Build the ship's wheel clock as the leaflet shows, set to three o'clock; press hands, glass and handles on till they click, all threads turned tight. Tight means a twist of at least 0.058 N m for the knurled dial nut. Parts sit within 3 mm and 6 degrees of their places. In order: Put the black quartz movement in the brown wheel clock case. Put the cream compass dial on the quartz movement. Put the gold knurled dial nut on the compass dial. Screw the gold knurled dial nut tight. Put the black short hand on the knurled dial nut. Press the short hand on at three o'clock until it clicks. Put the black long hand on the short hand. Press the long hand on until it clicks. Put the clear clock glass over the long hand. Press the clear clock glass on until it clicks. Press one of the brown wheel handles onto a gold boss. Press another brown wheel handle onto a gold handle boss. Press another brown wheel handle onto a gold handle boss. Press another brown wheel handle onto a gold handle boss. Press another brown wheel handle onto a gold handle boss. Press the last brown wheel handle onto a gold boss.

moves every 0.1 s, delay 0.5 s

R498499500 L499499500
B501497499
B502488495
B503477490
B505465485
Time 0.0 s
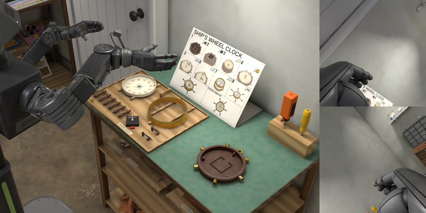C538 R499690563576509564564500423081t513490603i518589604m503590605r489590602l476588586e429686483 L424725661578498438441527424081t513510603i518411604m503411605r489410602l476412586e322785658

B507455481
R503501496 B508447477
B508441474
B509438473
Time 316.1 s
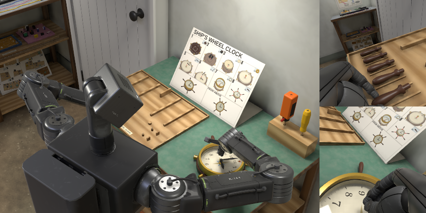C538 R552796549481598507534500594000t514541603i520546605m505537602r491537547l482535543e575731455 L441807625536588530565500424006t514475605i513449606m506464559r492466553l482467548e380730569

Lt499496501i500503501
hold
Lt499495500i501505500
Rl500500499 Lt499496499i500504499
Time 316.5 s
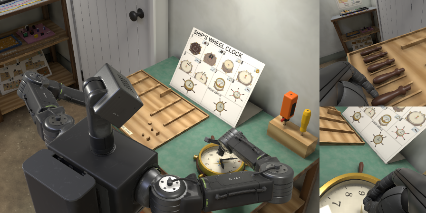C538 R552796549481598507534500594000t514541603i520546605m505537602r491537547l482535543e575731455 L440807625536588531565500424007t514476604i513449605m506464560r492466553l482467548e380731569

Lt499492497i501508497m500500499r500500499l500500499
Lt499491497i501509497m500500497r500500497l500500498
Lt499490497i501510496
Li501510497m500500497l501500498
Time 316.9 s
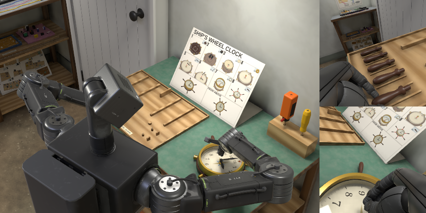C538 R552796549481598507534499594000t514541603i520546605m505537602r491537547l482535543e575731456 L440807625536588531565500424006t514475605i513450606m506464562r492466555l482467550e380731569

Lm500500497r500500498l501500498
hold
hold
L500500499t500491498m500500498r500499498l500500498
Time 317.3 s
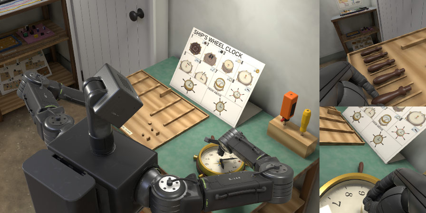C538 R552796549481598507534500594000t514541603i520546605m505537602r491537547l482535542e575731456 L440807625536588531565500424004t514473605i513450606m506463560r492466553l482467549e380731569

R498504500 L501497498499501500500
R498505500 L504489496499503500500
R498506499 L508480492500505500500
R499507499 L517473485500509500500t500493498i501507498r499499499l500499499
R499508499 L526472477500513500500t500494498r499499500l500499500
L536479468500518500500m500500501
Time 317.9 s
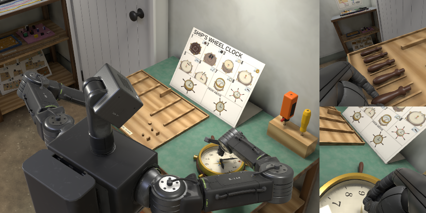C538 R552796549481598507534500594000t514541603i520546605m505537602r491537547l482535542e575731455 L440807625536588531565500424004t514473605i513451606m506463556r492466550l482467546e380731569

L544488461500520500500r500500501l500500501
L550496456500522500500r500500501
L552500454500522499500t501492498
L553502453500523499500i501508497e524502512
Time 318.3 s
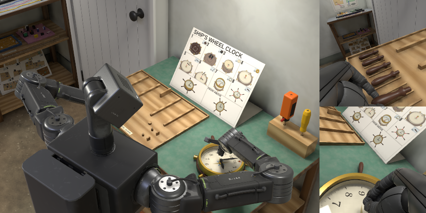C538 R552796550481598507534499594000t514541603i520546605m505537602r491537547l482535542e575731455 L444801622538588528560500420004t513473605i513451606m506463555r492465549l482466544e378729568

L553502453500523499500t501491498i501509497m500500499r500500499
L553502453500523500500t501490498l501500499
L554502453500523500500t501491498
L554503452500523500500e538503513
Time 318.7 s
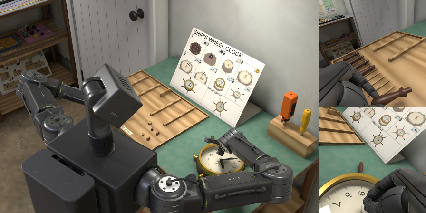C538 R552796550481598508534499594000t514541603i520545605m505537602r491537547l482535542e575731456 L457797610543588520542500409004t513474605i513451606m506463556r491465550l482466545e379729569

L554503452500523499500e542505511
L553503452499523499500t501491497r500499499e542503510
L553503453499523499500m500499499e544504508
L552504455500523499500e545505506
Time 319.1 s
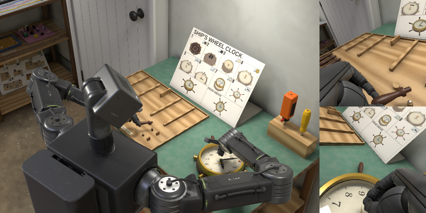C538 R552796550481598508534499594000t514541603i520545605m505537602r491537547l482535542e575731456 L474798596546588509519500402004t513473605i513451606m506463555r491465549l482466545e388730573

L550506458500522500500e544506504
L543512466500520500500e540509501
L536517474500518500500e532509500
L525519484500514499500
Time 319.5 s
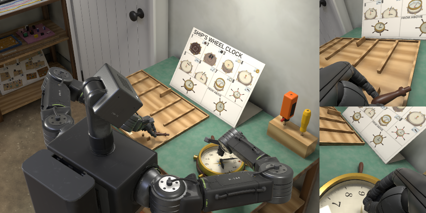C538 R552796550481598508534499594000t514541603i520545605m505537602r491537547l482535542e575731456 L491799580547588497494500400004t513473605i513451606m506463555r492465549l482466545e400732577

L516517491500510499500
L509511496
L504506498499503500500
Lt501493499i501507498
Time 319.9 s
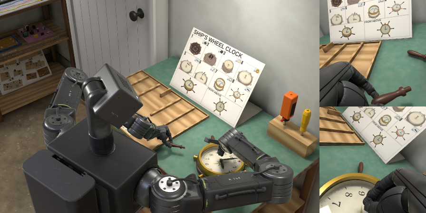C538 R552796550481598508534499594000t514541603i520545605m505537602r491537547l482535542e575731456 L506801568545588487471500404004t514473605i513451606m506462554r492464548l482466544e414733578

Lt501494499m500501501r500501501
L499500501500500500500m500501502l500500501
Lr500501502
L500500501
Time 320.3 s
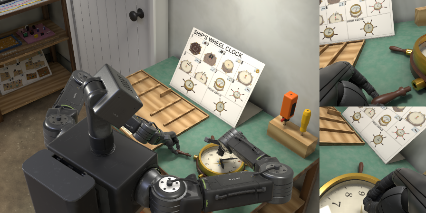C538 R552796550481598508534499594000t514541603i520545605m505537602r491537547l482535542e575731456 L512806564544588482461501408004t514473605i513451606m506462554r492464548l482466544e420736578

L502501500499500498500
L504503499498501496500
L505503499
L505502499
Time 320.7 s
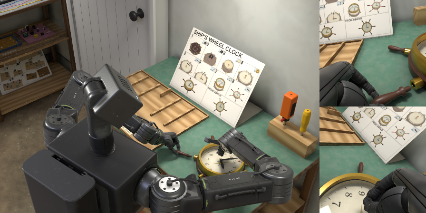C538 R552796550481598508534499594000t514541603i520545605m505537602r491537547l482535542e575731456 L512806564544588481460500408004t514474605i513451606m506463556r492465549l482466545e420737578

hold
L503500499
L503499499
L503499499
hold
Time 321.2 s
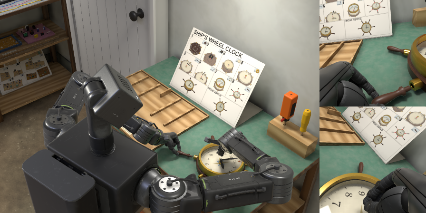C538 R552796550481598508534499594000t514541603i520545605m505537602r491537547l482535542e575731456 L513807564546586480460500408004t514474605i513451606m506463556r492466550l482466545e420738578

L502500500
L502501500
L502501499
hold
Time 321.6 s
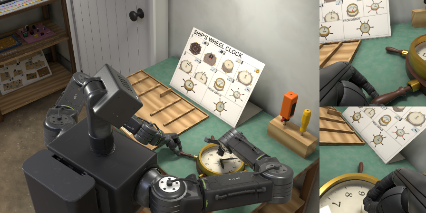C538 R552796550481598508534499594000t514541603i520545605m505537602r491537547l482535542e575731456 L514807564547586479459500409004t514474605i513451606m506463556r492466550l482466545e421738578

hold
hold
L503499498501499502500t501491497i501509497m500500501l500500501
L504499496502499504500t502484495i503516494
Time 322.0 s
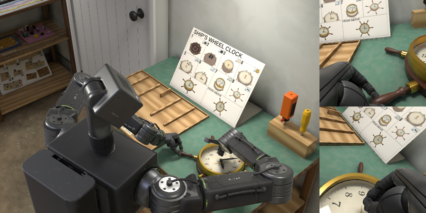C538 R552796550481598508534499594000t514541603i520545605m505537602r491537547l482535542e575731456 L515807564547586479460500409004t514474605i513451606m506463556r492466550l482466545e421738577

L507499495502499504500t503476490i505524489m500500499r500499499l500500499
L508499494t504470486i506530483m500500498r500499498e515496499
L509500494
L509500494m500500498r500499498l500499498
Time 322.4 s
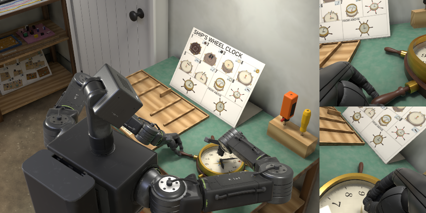C538 R552796550481598508534499594000t514541603i520545605m505537602r491537547l482535542e575731456 L515807563547586479460500409004t514474605i513451606m506463556r492466551l482466545e422739577

L509500494i506529484m500500498
L509499494r500499498
R498508499 L508500494
L507500494500501500500t506472487m500499499
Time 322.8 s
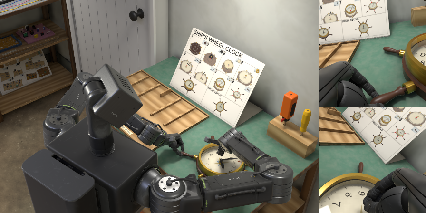C538 R552796550481598508534499594000t514541603i520545605m505537602r491537547l482535542e575731456 L516807562544588481461500408002t513472604i513451606m506463556r492465549l482466545e425738577

hold
L506500494
hold
hold
